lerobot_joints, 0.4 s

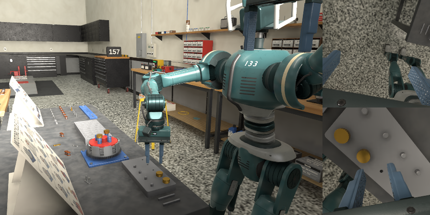R joints 79 17 -90 87 79 -86 10, 465 -27 957, 0 0 -100, 87 -49 0, 35. L joints -22 137 35 67 130 -108 8, 435 408 1361, 0 0 -100, 0 -100 0, 110. Torso joints 475. Base. Camera 836 738 1355, -45 -86 -23, -89 46 1
{"right_j1.pos": 78.8, "right_j2.pos": 17.1, "right_j3.pos": -90.5, "right_j4.pos": 87.1, "right_j5.pos": 79.4, "right_j6.pos": -85.8, "right_j7.pos": 9.5, "right_grip.pos": 32, "left_j1.pos": -22.1, "left_j2.pos": 137.4, "left_j3.pos": 35.1, "left_j4.pos": 67.1, "left_j5.pos": 129.8, "left_j6.pos": -108.2, "left_j7.pos": 7.7, "left_grip.pos": 100, "t1.pos": 475.2, "forward.pos": 0.0, "left.pos": 0.0, "turn_left.pos": 0.0}

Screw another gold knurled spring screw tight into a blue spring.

{"right_j1.pos": 78.2, "right_j2.pos": 12.8, "right_j3.pos": -93.1, "right_j4.pos": 84.8, "right_j5.pos": 78.9, "right_j6.pos": -83.5, "right_j7.pos": -2.6, "right_grip.pos": 32, "left_j1.pos": -22.1, "left_j2.pos": 137.4, "left_j3.pos": 35.0, "left_j4.pos": 67.3, "left_j5.pos": 129.8, "left_j6.pos": -108.1, "left_j7.pos": 7.7, "left_grip.pos": 100, "t1.pos": 475.8, "forward.pos": -0.1, "left.pos": 0.0, "turn_left.pos": 0.0}
